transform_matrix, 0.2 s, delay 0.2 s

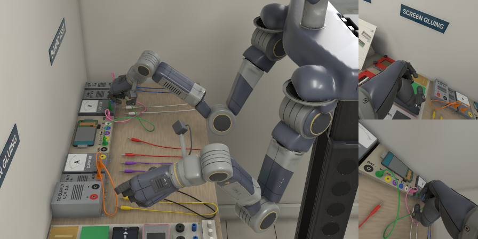R 567 -271 120, -12 -33 -94, 96 -29 -2, 6, tips 18 32 106, 18 62 108, 6 44 74, -10 40 67, -22 39 60. L 514 296 243, 50 -63 -59, -78 -62 0, 14, tips 17 -27 106, 17 -68 108, 6 -44 74, -10 -40 66, -21 -39 60. Base. Camera 430 1170 999, -3 -83 -55, -100 3 1
right matrix: 0.264 0.957 -0.117 0.567 0.900 -0.288 -0.327 -0.271 -0.347 -0.019 -0.938 0.120; gripper: 0.006; thumb: 0.018 0.032 0.106; index: 0.018 0.062 0.108; middle: 0.006 0.044 0.074; ring: -0.010 0.040 0.067; little: -0.022 0.039 0.060
left matrix: 0.368 -0.785 0.498 0.514 -0.463 -0.620 -0.634 0.296 0.806 0.003 -0.591 0.243; gripper: 0.014; thumb: 0.017 -0.027 0.106; index: 0.017 -0.068 0.108; middle: 0.006 -0.044 0.074; ring: -0.010 -0.040 0.066; little: -0.021 -0.039 0.060
base: 0.000 0.000 0.000

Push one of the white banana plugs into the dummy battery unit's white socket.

right matrix: 0.581 0.812 -0.061 0.553 0.810 -0.583 -0.059 -0.315 -0.083 -0.015 -0.996 0.121; thumb: 0.017 0.032 0.106; index: 0.017 0.062 0.108; little: -0.021 0.039 0.060
left matrix: 0.368 -0.785 0.498 0.514 -0.463 -0.620 -0.634 0.296 0.806 0.003 -0.592 0.243; thumb: 0.016 -0.027 0.107; index: 0.018 -0.068 0.108
